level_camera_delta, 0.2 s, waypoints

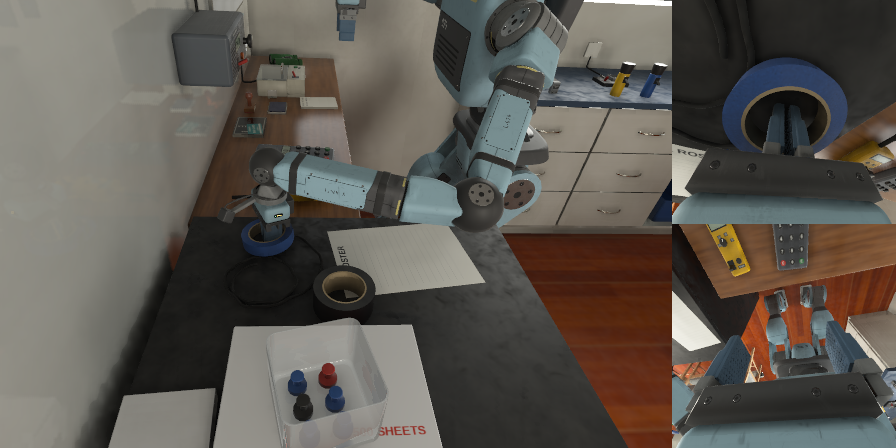R 38 259 1186, 0 100 0, -5 0 100, 94. L -113 587 720, 0 100 -1, -45 1 89, 5. Camera 604, 3 61 80, 100 -5 0

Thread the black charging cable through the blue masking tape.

R500500500500500500500 L520495518499490503495
